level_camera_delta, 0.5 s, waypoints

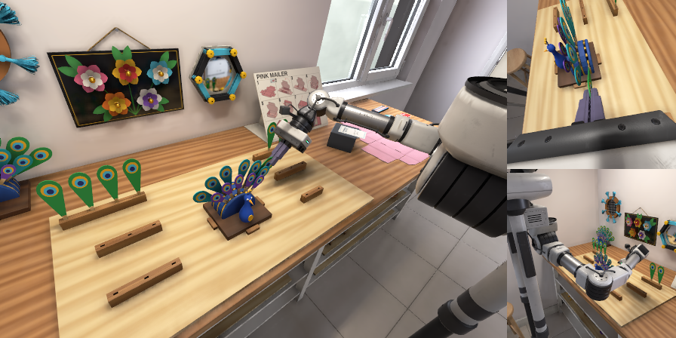R 93 405 601, -57 71 -41, -59 -1 81, 1. Base. Camera 527, 5 59 80, 100 -8 0

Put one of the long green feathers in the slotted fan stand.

R496502497500500500499 B500500500
